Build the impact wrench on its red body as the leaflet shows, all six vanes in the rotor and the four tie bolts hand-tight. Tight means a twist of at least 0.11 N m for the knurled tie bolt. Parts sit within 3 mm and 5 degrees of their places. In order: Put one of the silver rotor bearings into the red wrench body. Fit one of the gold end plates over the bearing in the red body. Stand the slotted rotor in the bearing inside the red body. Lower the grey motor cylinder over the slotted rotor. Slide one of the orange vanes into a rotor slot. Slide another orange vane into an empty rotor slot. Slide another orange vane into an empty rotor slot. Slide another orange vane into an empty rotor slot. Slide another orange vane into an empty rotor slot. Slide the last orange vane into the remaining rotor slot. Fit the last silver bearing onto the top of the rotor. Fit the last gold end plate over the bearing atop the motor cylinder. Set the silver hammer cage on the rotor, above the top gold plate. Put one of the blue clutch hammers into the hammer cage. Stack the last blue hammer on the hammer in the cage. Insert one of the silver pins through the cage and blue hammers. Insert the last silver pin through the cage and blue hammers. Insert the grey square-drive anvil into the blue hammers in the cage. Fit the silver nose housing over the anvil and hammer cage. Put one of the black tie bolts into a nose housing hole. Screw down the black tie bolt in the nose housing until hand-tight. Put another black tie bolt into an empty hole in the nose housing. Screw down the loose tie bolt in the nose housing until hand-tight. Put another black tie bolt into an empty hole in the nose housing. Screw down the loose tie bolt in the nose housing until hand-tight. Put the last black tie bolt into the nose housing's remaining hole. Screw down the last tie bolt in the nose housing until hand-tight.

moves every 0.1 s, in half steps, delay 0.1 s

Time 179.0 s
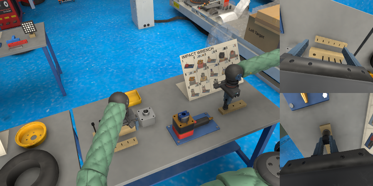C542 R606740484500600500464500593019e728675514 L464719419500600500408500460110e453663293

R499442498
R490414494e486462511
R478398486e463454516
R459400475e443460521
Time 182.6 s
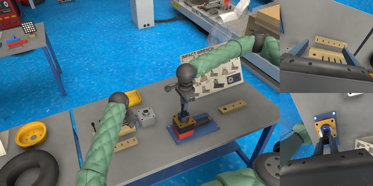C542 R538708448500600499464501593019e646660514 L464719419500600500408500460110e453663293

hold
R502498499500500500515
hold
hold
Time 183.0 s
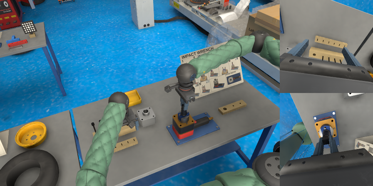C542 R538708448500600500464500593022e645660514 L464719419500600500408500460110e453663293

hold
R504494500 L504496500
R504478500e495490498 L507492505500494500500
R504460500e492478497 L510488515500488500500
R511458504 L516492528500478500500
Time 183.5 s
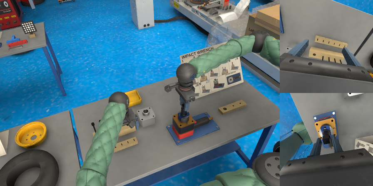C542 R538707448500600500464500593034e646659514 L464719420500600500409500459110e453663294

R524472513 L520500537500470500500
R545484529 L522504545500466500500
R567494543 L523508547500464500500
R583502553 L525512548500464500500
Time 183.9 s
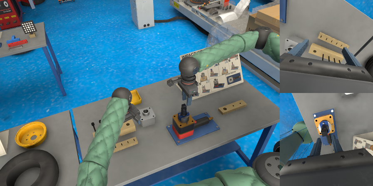C542 R543701451500600500464500593034e651656516 L467719427501600500419500442110e452664302

R590506557 L524512544500464500500
R591510556 L524512544500464500500
R592514558 L523514547501462502500e497512563
R588516558 L522514545501464502500e499512563
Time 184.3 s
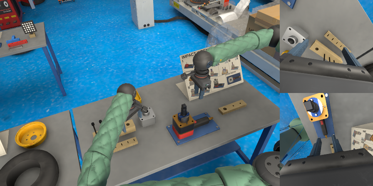C542 R561703463500600500464500593034e673658520 L472722437501600500437500422110e451667313

R588518558 L522516545500464500500e500514560
R590518559 L523516547500464500500
R592520558e605510492 L523516549500462500500
R590520559e608510488 L525516548500462500500
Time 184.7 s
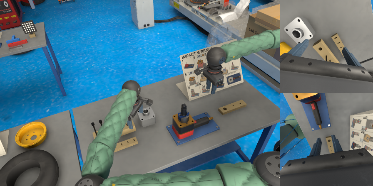C542 R579707475500600500464500593034e697660521 L476726447500600500460500408110e451669323

R587522556e599512483 L523516547500464500500
R584528555e600516481 L522516545501464502500
R581532552e592514478 L523516547501464502500
R564534540 L524518546500464500500
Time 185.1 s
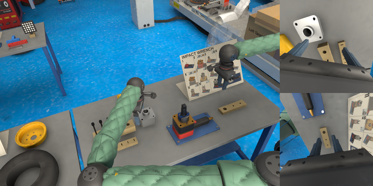C542 R597712488500600500464500593034e720662518 L480730458500600500487500401110e452672334

R542532527 L523518547500462500500
R521520512 L523518547500462500500
L519518544500466500500
L517514536500470500500
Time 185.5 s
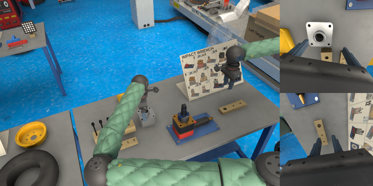C542 R607719494500600500464500593034e732664514 L485735468500600499514499401110e454676345

L513508527503478501500e511508541
L509502514503488501500
hold
hold
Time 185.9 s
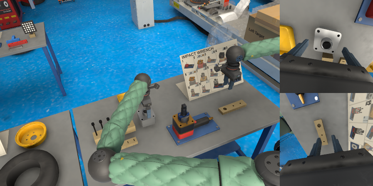C542 R607719494500600500464500593034e732664514 L488737474500600500530500405110e455677351

L501496497500500500500
hold
L500498500
R499498498
hold
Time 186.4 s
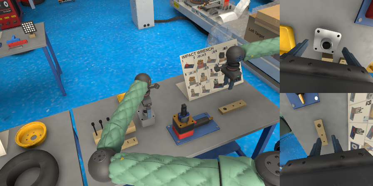C542 R607719494500600500464500593034e732664514 L488738474500600500531500405110e455677351

R499498498
L501496497
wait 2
L501516497
L498538496
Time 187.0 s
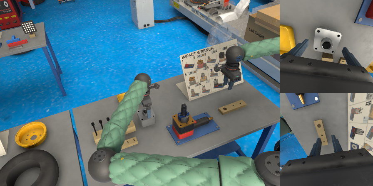C542 R607719494500600500464500593034e731664514 L488737474500600500531500405110e455677351

L498550496
L501546497
L503536496
L501524497
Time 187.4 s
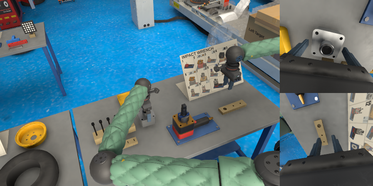C542 R607719494500600500464500593034e731664514 L487747474500600500531500405110e456681351

L501510497
L502502499
hold
L502498499500500500470
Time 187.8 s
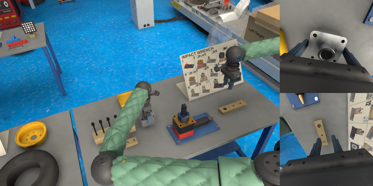C542 R607719494500600500464500593034e731664514 L487751474500600500531500405110e456683351

hold
L501496497
hold
L501492497
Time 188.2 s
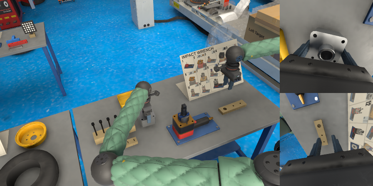C542 R607719494500600500464500593034e731664514 L487751474500600500531500405092e456683351

L501470497
L501440497e498478510
L505406497e496466511
L511384495e495460509
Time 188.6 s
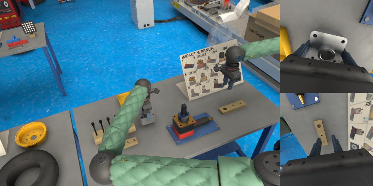C542 R606719494500600500464500593034e731664514 L487744474500600500531500405092e456681351

L518376491e496460511
L523378489500498500500e497458512
L532386484e499460516
L540390481e499466512
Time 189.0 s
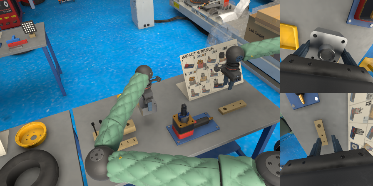C542 R607719494500600500464500593034e731664514 L491721471500600500532500405092e454672350

L550396476e501466515
L561404470500498500500e501466515
L575416462
L582426458500498500500
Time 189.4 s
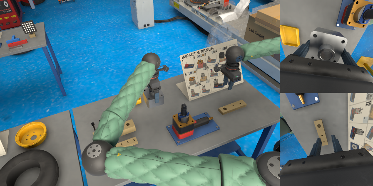C542 R607719494500600500464500593034e731664514 L502701466500600500532500405092e454664350

L587434456500498500500
L592442456500496500500
L595452454
L595460454500498500500e504482527
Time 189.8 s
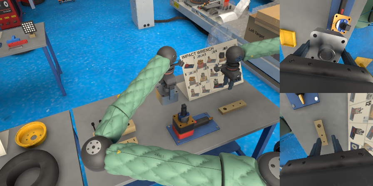C542 R607719494500600500464500593034e731665514 L520690457500600500535500406092e454659352

L586478456500498500500
L569496462
L548518475499498498500
L526528485
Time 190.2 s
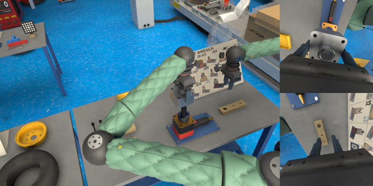C542 R607719494500600500464500593034e731664514 L536688449500600500536500407092e455657356

L512522492
L505504496
hold
hold
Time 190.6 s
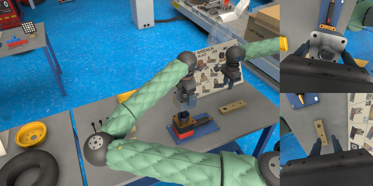C542 R607719494500600500464500593034e731664514 L538693448500600500536500407092e455659356

hold
hold
L499494498
L498494496
hold
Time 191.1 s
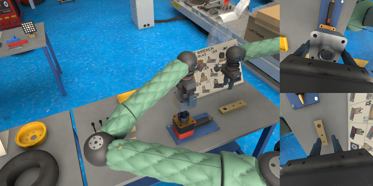C542 R607719494500600500464500593034e731664514 L538693448500600500536500407092e455659356

hold
hold
L502502499
L502514499503500501500
L502526499
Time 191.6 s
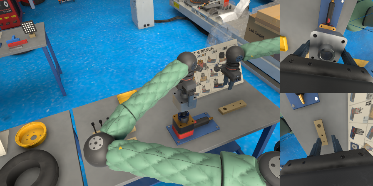C542 R607719494500600500464500593034e731664514 L538694448500600500536500407092e455660356

L501534497
L501538497
L501536497
L501526497e500516500
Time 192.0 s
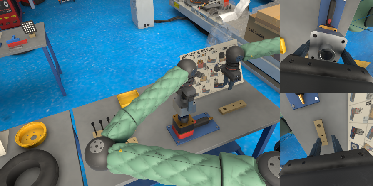C542 R607719494500600500464500593034e731664514 L538703448500600501536501407092e455664355

L501514497e500510500
L501512497e500508500
L501516497
L501518497
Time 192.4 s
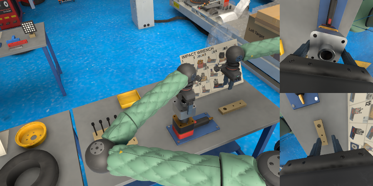C542 R607719494500600500464500593034e731664514 L538709448500600501536501407092e455667354

L499514498
L499512498
L501514497
L503520496
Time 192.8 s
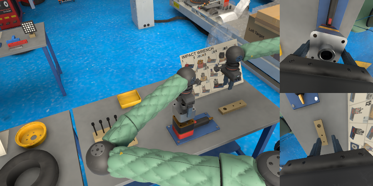C542 R607719494500600500464500593034e731664514 L538713448500600501536501407092e455669354

L501524497
L500520500
L501512497
L501506497
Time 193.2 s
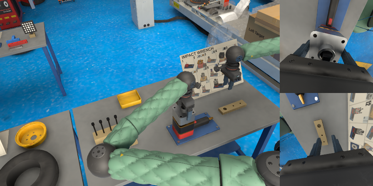C542 R607719494500600500464500593034e731664514 L538719448500600501536501407092e455672353

L501506497
L501508497
hold
hold
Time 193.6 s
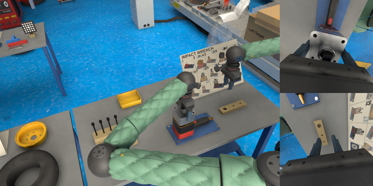C542 R607719494500600500464500593034e731664514 L538720448500600500536500407092e455673354

L501496497
L501488497502496499500
L501486497502476499500
L501486497500450500500
L503488496500424500500e500500504
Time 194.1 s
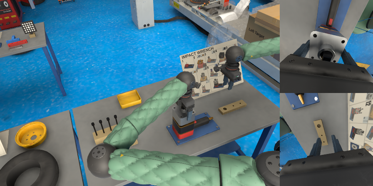C542 R607719494500600500464500593034e731664514 L538719448501600501543500410092e455673353

L501490497500408500500e503504507
L501490497500400500500e503508505
L502492499500402500500e500510504
L502492499500402500500e500510504
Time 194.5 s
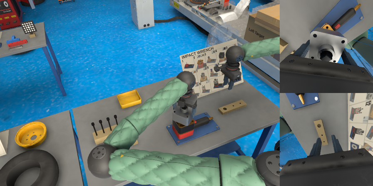C542 R607719494500600500464500593034e731664514 L538719448500600500588500453092e455674353

L501492497499404498500e502510504
L501492497499416498500e502508504
L501494497500434500500e503508505
L499498498500462500500
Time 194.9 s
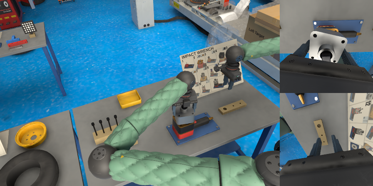C542 R607719494500600500464500593034e731664514 L538719448500600500598499519092e455675353

L499502498
L499506498501498502500
L502504499501500502500
L501500497
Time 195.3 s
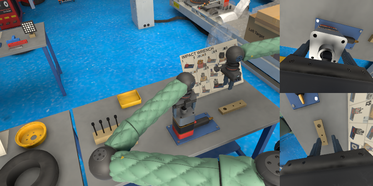C542 R607719494500600500464500593034e731664514 L538721448500600501593500536092e456677353

hold
hold
hold
L501498497500500500515
hold
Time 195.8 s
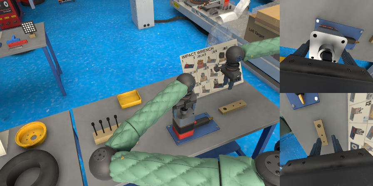C542 R607719494500600500464500593034e731664514 L538722448500600501593500536092e456677353

hold
hold
L499484498
L500460500
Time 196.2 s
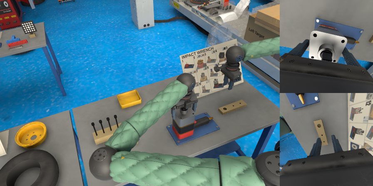C542 R607719494500600500464500593034e731664514 L538721448500600500593500536107e456677353

L500438500500498500500
L497428499e499468512
L482434504500494500494e498468505
L460446515500486500500e496474497
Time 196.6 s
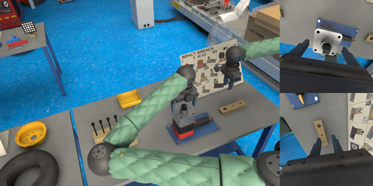C542 R607719494500600500464500593034e731664514 L537709448500600501593500537107e455672354

L437470526500478500490e494488487
L416488534500472500500e498500486
L403502538500468500491e495502480
L399510535500466500500
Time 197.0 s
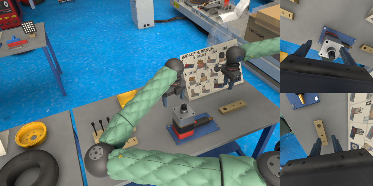C542 R607719494500600500464500593034e731664514 L523704455500600500585500552083e454668351

L397518530500466500490
L395516522502466499500
L394518511501464502491
L390518502501464502500
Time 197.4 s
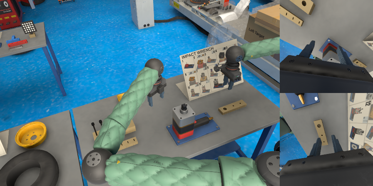C542 R607719494500600500464500593034e731664514 L501708461501600500570499572064e453669346

L392518497501464502490e496506469
L393518490500464500500e496502469
L395518484500464500491e497504470
L395518480501466502500e498508472
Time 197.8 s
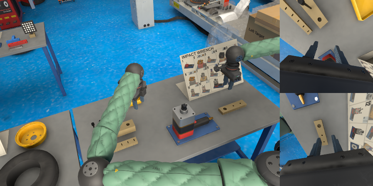C542 R607719494500600500464500593034e731664514 L478712460501600500548500587045e452669337

L393516476501466502491e498504472
L399514475501466502500
L409512473500468500494
L429510477500476500500
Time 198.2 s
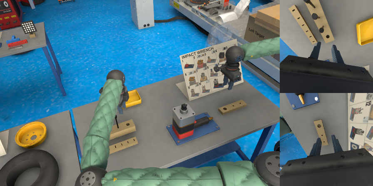C542 R606719494500600500464500593034e731664514 L453717454501600500523500597030e451670328

L452506483501484502500
L481500493
L499496498
hold
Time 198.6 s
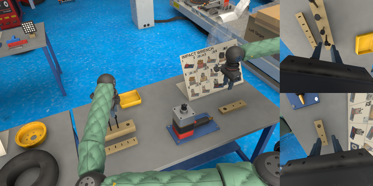C542 R606719494500600500464500593034e731664514 L446718452500600500515499599030e451670325

hold
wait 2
L503496501
hold
L504496500
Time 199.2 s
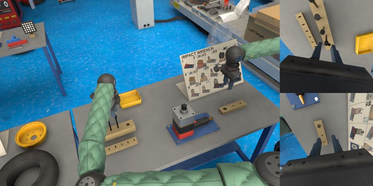C542 R606719494500600500464500593034e731664514 L447718452500600501516499599030e451670325

hold
hold
L502514499
L502532499498498501500
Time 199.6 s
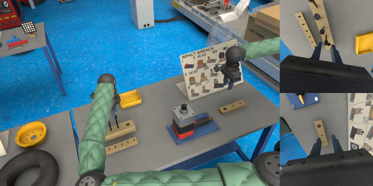C542 R606719494500600500464500593034e731664514 L447718452500600501516499599030e451670325

L504532498
L504520500500500500500
L502508499
hold
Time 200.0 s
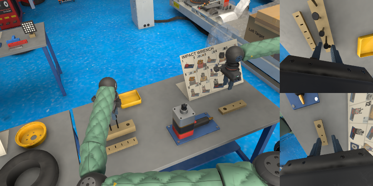C542 R606719494500600500464500593034e731664514 L447724452500600500515500599030e451672326

hold
L504496500500500500477
hold
hold
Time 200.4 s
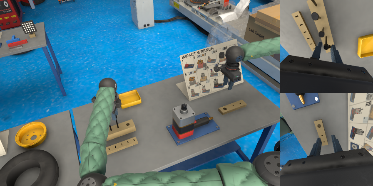C542 R606719494500600500464500593034e731664514 L447725452500600500515500599026e451673325

hold
L502494499
L502472499e500492518
L504446498e499482516
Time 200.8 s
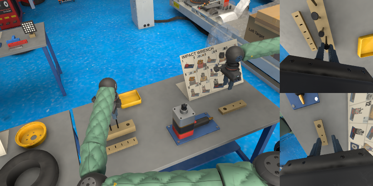C542 R606719494500600500464500593034e731664514 L447724453500600500515500599015e451673326

L505424497e498474519
L509416500
L523406502
L542402504
